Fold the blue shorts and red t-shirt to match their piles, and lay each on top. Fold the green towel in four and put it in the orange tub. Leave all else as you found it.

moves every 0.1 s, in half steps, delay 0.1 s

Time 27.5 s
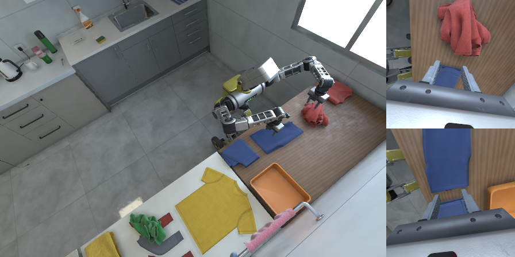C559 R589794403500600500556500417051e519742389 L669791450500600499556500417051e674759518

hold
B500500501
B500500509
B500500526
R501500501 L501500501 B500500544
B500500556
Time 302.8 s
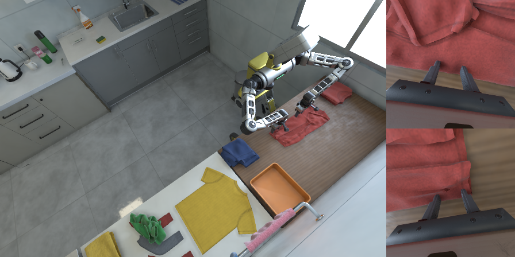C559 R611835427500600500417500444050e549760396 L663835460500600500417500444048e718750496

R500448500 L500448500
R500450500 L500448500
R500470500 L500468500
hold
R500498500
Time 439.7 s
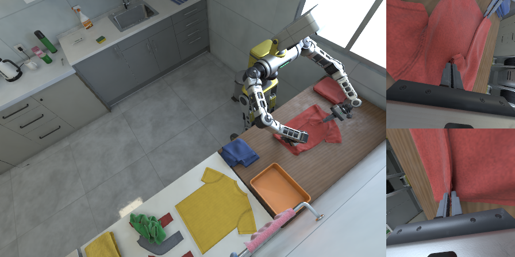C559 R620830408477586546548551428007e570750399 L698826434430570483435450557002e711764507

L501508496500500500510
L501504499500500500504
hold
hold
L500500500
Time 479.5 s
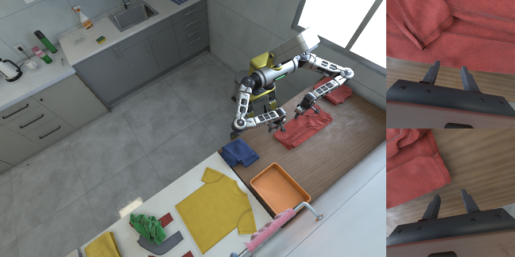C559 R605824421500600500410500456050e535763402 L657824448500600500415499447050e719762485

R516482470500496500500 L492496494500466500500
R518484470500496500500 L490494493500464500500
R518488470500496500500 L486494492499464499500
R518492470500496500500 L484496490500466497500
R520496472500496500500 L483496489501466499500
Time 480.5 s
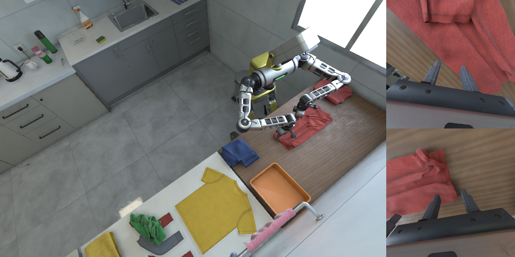C559 R615819405502600501414502450050e542760400 L649822443502600500466501406047e712765476

R530502470501496496500 L476496484499464499500
R528502469503498494500 L475496483499464499500
R528502472503498494500 L475496483499466499500
R528502472503496494500 L473496482499466499500
R528502475501496496500 L473498482500466497500e469498472
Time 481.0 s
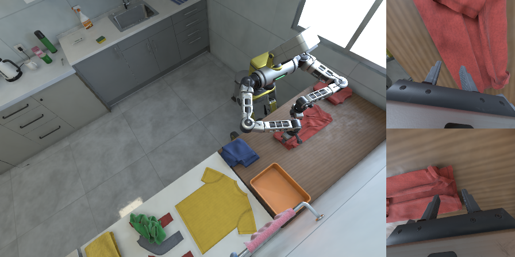C559 R622819398505600504415506447053e548761399 L644821439504600500495501400044e706767470

R524502476501498496500 L473498482500466497500
R521502479501498496500 L472498480497466497500
R518502482501498496500 L472498480497466497500
R517500486501498496500 L472498480499466499500
R513500487 L472498480499466499497
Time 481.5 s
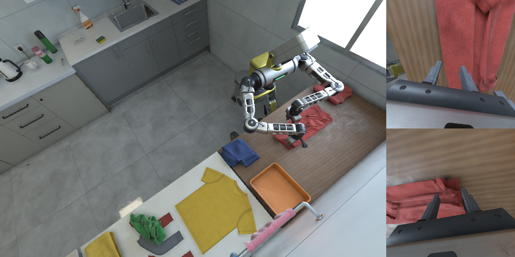C559 R629820391509599506417511445053e553762399 L635820434506600501530499405044e698767463

R507500493 L472500480497466497500
L472500480497466497500
L472500480497464497500
L473500482497464497500
L473500482497466497500
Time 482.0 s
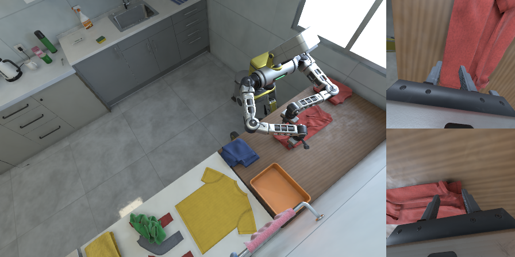C559 R631820389510599507418512445053e555762399 L629820429508600502557497418041e689769458

L473500482497466497500
L473500482497466497500
L475502483496466499497
L476502484496466499497
L477502483497466497500
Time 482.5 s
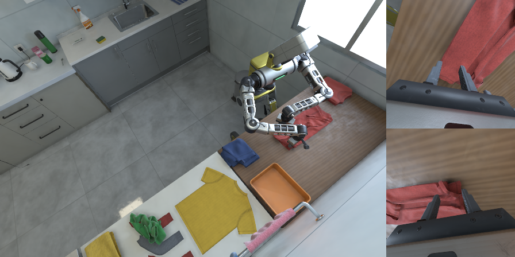C559 R631820389510599506418512445053e554762399 L621820423510599502582493443038e680770454

L479502484497466497500
L480502486494466497500
L480502486494466497500
L482502487496466499500e476496493
L483504489496466499500
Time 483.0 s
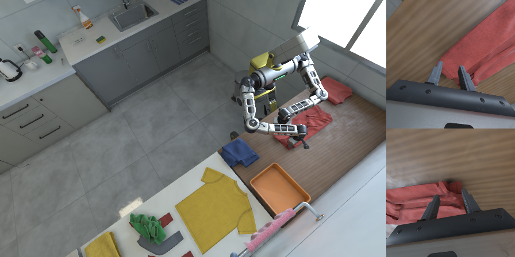C559 R631820389510599506418512445053e554762399 L615821419512599502596489473038e672771452

L484504490496466499500
L486504492496466499500
L489504492496466499500e484496496
L492504494496466499500e490494496
L493504496496466499497e489498497
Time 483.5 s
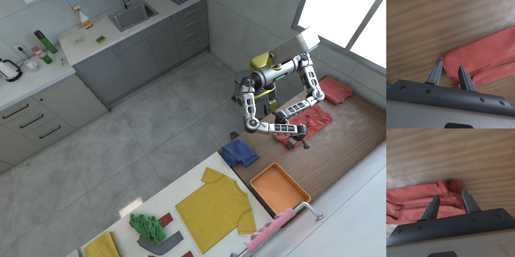C559 R631820389510599506418512445053e554762399 L611822417513599503599487506038e666771451

L494504497496466499500
L497504497494468500500
L499504499497480500500
hold
hold
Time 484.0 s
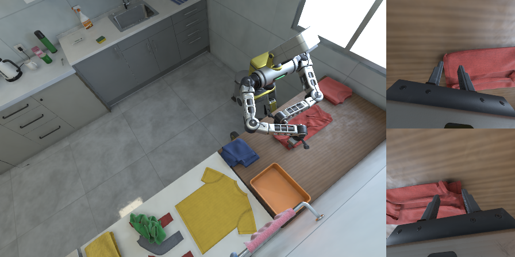C559 R631820389510599506418512445053e554762399 L610823416513599503593487533035e665771451

hold
R499508499500500500497 L500504500500498500500
R496516496500500500490 L500512500500494500500
R494522494 L499518499499490501500
R493524496499500501497 L497520500499488501500
R494526497 L500522500500486500500
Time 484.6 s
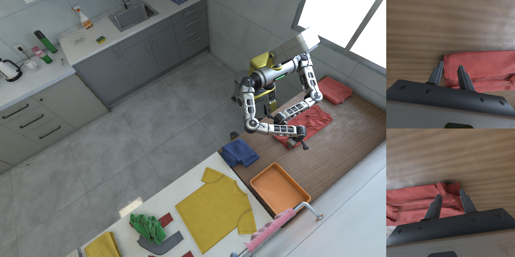C559 R630822389510599507418512445043e554763399 L610824416513599503592487536035e664773451

R496526496 L500522500500486500500
R497526497 L497524500500488500500
R500526500 L497524500500488500500
R500526500 L497520500499488501500
R500524500 L500518500499488501500
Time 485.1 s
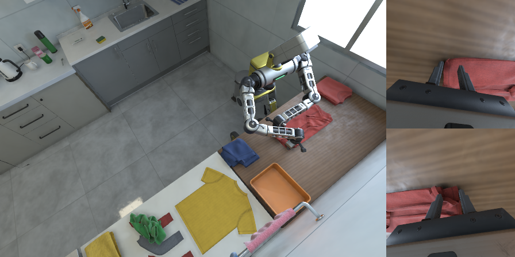C559 R629830388509599506418511445040e554766400 L609831416512599505587487549035e663776452

R500520500 L500516500500490500500
R500516500 L500512500500494500500
R497510500
L500502500
hold
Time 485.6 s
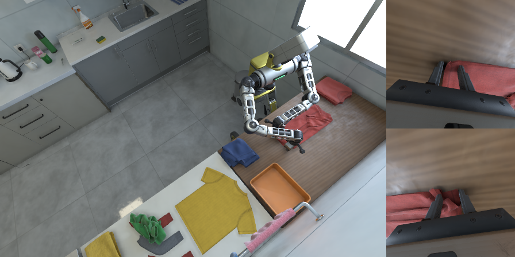C559 R629835388509599506418511444040e554769401 L609835416511599505583488555035e663778453

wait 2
R500502500 L500502500500498500500
R500504500500500503500 L500504500
R500506500 L500506500
R500504500500500503494 L501508501501500499496
R500504500500500500500 L503508500
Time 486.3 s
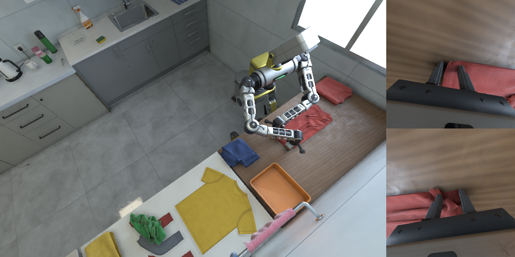C559 R629835388509599506417510445040e555769401 L609835416511599505582488556035e663779453

R501506501500500500490 L504508501500500500494
R501506501500500500490
R501508501500500500500 L506508503500500500490
R501508501500500500497 L506506503501500499490
R503506503500500500490 L504506501
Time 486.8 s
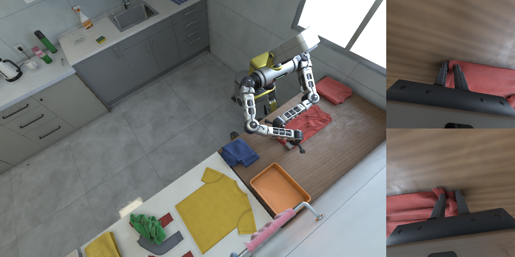C559 R630835388509599506417511445025e555769401 L609836416511599505582488555017e663779453

L506508503500500500497
R501508501500500503497 L506508503500500500492
R503508503500500503495
R503508503500500500494 L504508501
L506508503500500500497
